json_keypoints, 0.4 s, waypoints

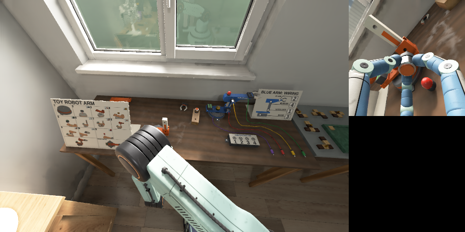R 361 287 77, 100 -5 -5, -6 -16 -99, 20, tips 0 -17 146, 16 9 146, -16 9 146. Base. Camera 52 215 724, 63 4 -78, 6 -100 0
{"arm": {"points": [241.3, 293.0, 83.0, 362.1, 289.9, 96.8, 359.9, 283.4, 57.6], "thumb": [0.0, -17.3, 145.6], "index": [15.6, 9.4, 145.8], "middle": [-15.8, 9.2, 145.8]}, "base": [0.0, 0.0, 0.000]}

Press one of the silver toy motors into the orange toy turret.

{"arm": {"points": [263.5, 297.9, 70.7, 383.5, 296.0, 82.8, 383.5, 295.4, 57.9], "thumb": [0.0, 7.5, 130.6], "index": [-14.5, -8.6, 122.6], "middle": [13.4, -10.4, 122.8]}, "base": [0.4, 0.4, 0.000]}
